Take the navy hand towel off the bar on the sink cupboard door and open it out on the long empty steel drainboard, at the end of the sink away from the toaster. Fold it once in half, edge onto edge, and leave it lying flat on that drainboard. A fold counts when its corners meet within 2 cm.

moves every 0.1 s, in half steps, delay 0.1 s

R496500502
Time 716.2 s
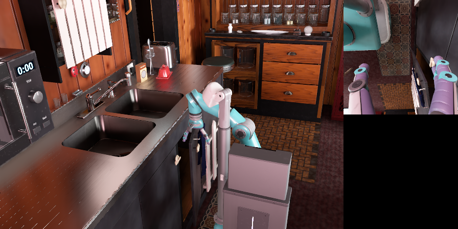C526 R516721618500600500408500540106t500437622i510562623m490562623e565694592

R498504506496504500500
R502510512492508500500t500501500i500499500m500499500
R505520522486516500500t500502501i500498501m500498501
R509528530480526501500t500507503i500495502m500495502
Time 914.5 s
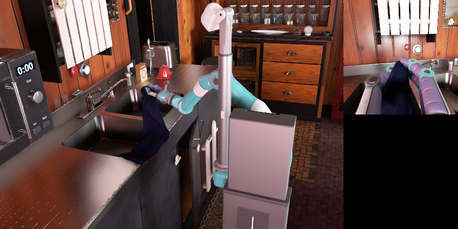C526 R459667667418474551553500585000t500495622i510505624m490506624e542639612

hold
hold
hold
hold
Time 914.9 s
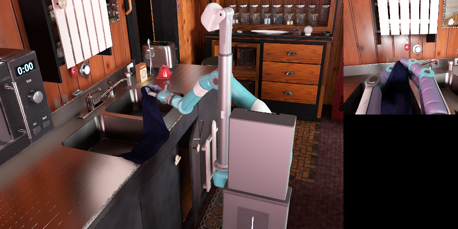C526 R459667667418474551553500585000t500495622i510505624m490506624e542639612

hold
hold
hold
hold
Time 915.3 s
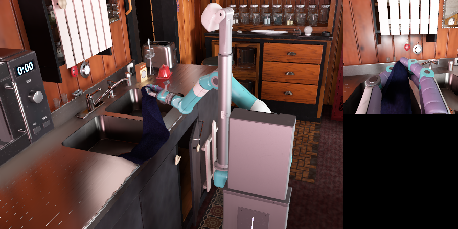C526 R459667667418474551553500585000t500495622i510505624m490506624e542639612

hold
hold
hold
hold
hold
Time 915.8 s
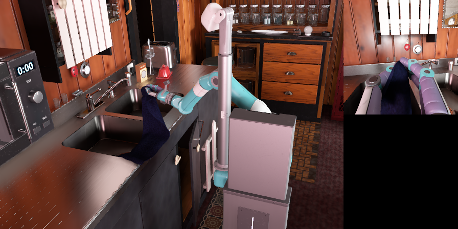C526 R459667667418474551553500585000t500495622i510505624m490506624e542639612

hold
hold
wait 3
R490508492500496500500
R485514480500494500500
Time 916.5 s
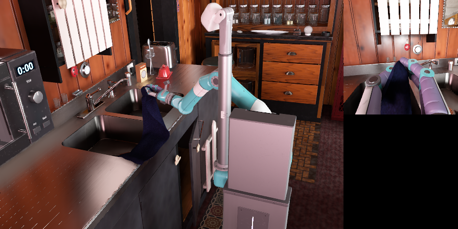C526 R458667667418474551553500585000t500495622i510505624m490506624e541639612

R477522465500490500500
R471528451500488500500
R467534443500486500500
R466538439500484500500
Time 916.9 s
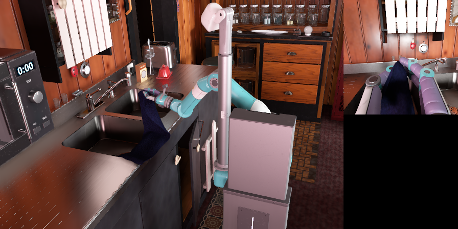C526 R454671658414474544546500589000t500495622i510505624m490506624e538641609

R468546441498484498500
R469550445498486498500
R471556445500486498500
R471558447500488498500
